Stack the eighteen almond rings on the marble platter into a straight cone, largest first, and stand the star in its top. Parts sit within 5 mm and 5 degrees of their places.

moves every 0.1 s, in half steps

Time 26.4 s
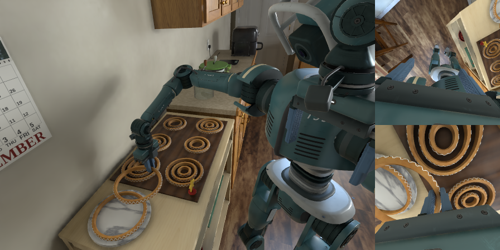C532 R448656413500600500548500588015e493572466 L555563317500600501456499590110e604523262

R443494412500508500500
R447498419500508500500
R453504429
R469512454499502502500
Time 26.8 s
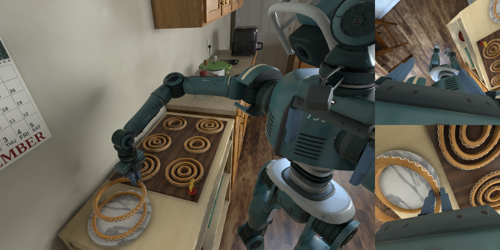C532 R437655395501600501553499585015e484575447 L555563317500600501456499590110e604523262

R485516477
R495514495
R498506499
R500502500
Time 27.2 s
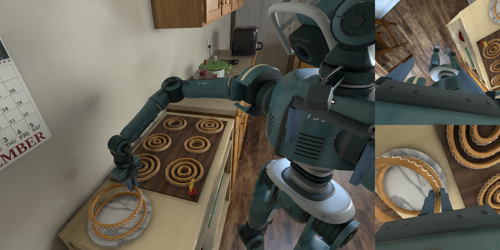C532 R435658392500600500553500585015e483576443 L555563317500600501456499590110e604523262

hold
hold
hold
R499508502
R500520500
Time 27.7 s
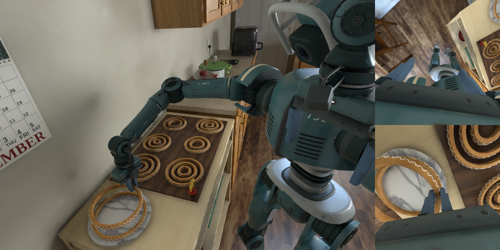C532 R435659392500600500553500585015e483577443 L555563317500600501456499590110e604523262

R500530500
R500534500
R498530499498502501500
R500522500
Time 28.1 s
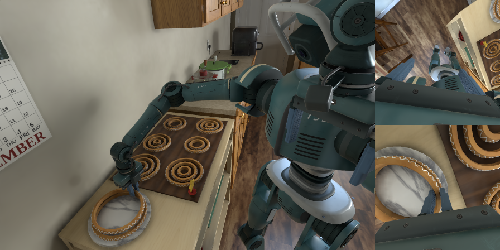C532 R435666392500600500554500584015e482580442 L555563317500600501456499590110e604523262

R500514500
R500510500500498500510
R500504500500498500507
R500500500500500500500
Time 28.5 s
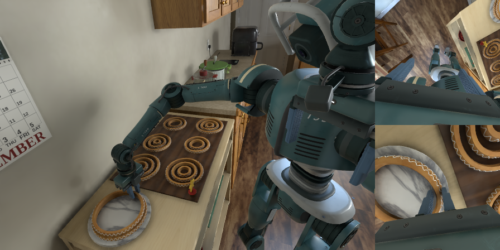C532 R435668392500600500553500585022e482582441 L555563317500600501456499590110e604523262

R500500500
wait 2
R500484500
R501464504
R503450526
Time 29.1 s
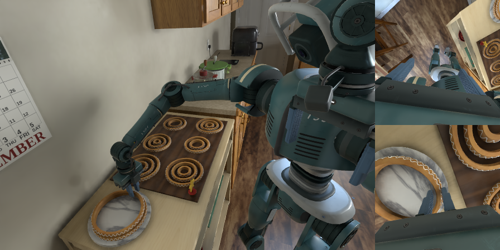C532 R435664392500600500553500585022e483580442 L555563317500600501456499590110e604523262

R506450553
R511470584e521474570
R514494603
R514506609
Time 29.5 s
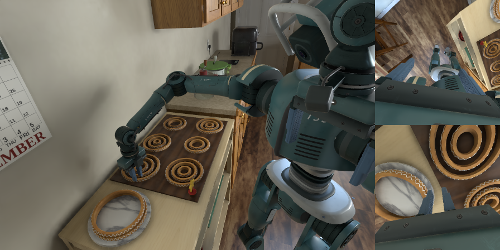C532 R437658409499600500553500585022e487575457 L555563317500600501456499590110e604523262

R513508611
R513508611
R514506609
R514506609
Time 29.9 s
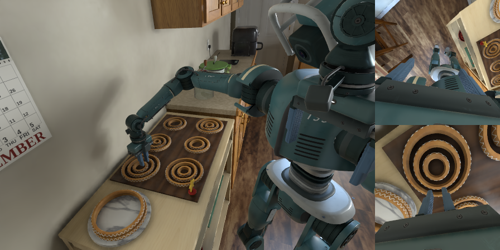C532 R440659433499600500553501585022e497575473 L555563317500600501456499590110e604523262

R514508609
R513518599
R510526579
R506530545
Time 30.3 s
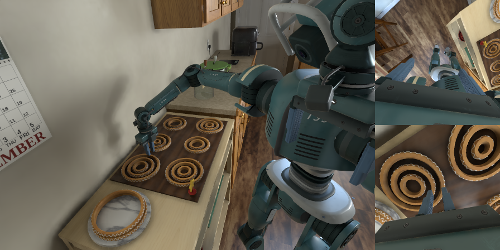C532 R443663454500600500553501585022e505576481 L555563317500600501456499590110e604523262

R502528517
R499520502
R500510500
R501504498
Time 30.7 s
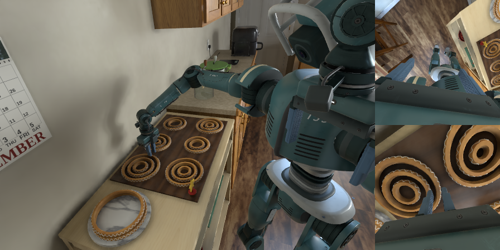C532 R443667456500600500553500585022e505578481 L555563317500600501456499590110e604523262

hold
hold
hold
R499508502
R499516504
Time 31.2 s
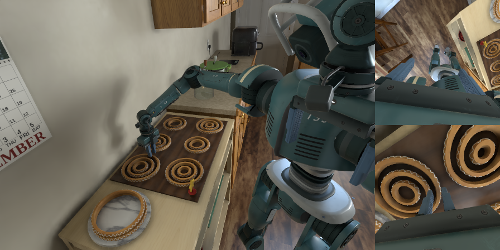C532 R443669456500600500553500585022e505578481 L555563317500600501456499590110e604523262

R499522502
R499522502
R502522501e490500491
R500520500
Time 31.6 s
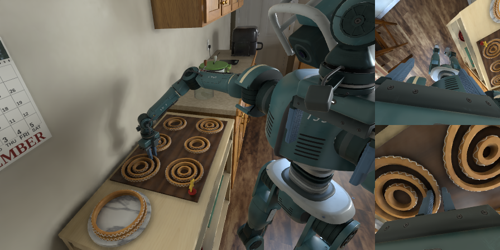C532 R443673456500600500553500585022e503579479 L555563317500600501456499590110e604523262

R498512499
R500508500
R500506500500500500487
hold
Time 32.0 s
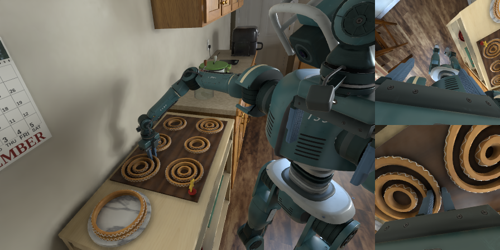C532 R443674456499600500553501585018e502579478 L555563317500600501456499590110e604523262

hold
hold
hold
R501506502501500498494
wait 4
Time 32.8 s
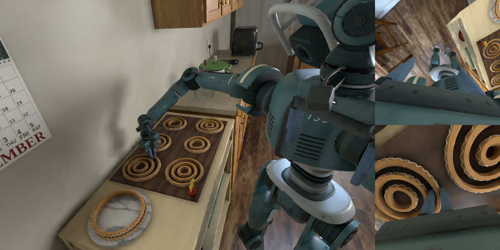C532 R443674456500600500553500585015e502579478 L555563317500600501456499590110e604523262

R501492502
R502472501
R500440494
R498420483
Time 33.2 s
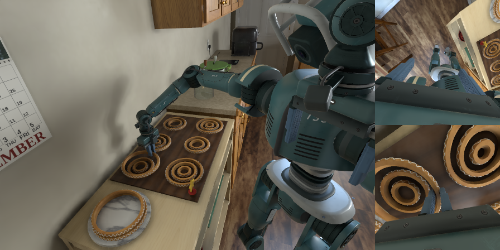C532 R443666456500600500553500585015e504577480 L555563317500600501456499590110e604523262

R494428455
R487446424
R486466405
R486478399
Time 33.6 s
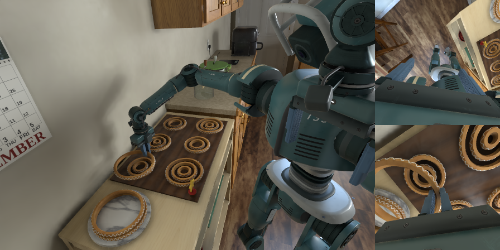C532 R440655439500600500553499585015e501574478 L555563317500600501456499590110e604523262

R486486399
R488490399e456492440
R486494397e458490435
R486494397
